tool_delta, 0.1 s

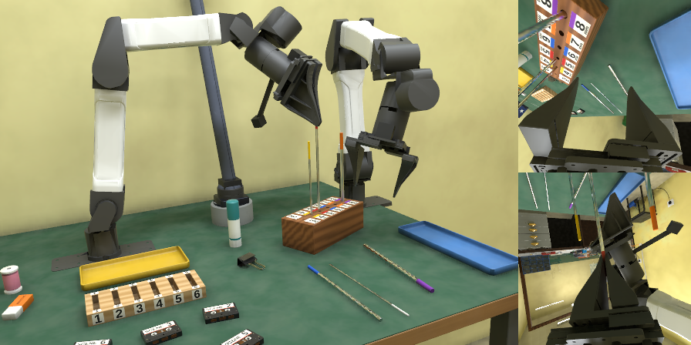R 104 111 889, 69 57 -44, 53 1 85, 4. L 216 244 863, -33 92 -19, 88 23 -43, 75. Camera 1137, -1 23 97, 100 6 0

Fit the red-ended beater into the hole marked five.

R500500501500500500496 L500500500
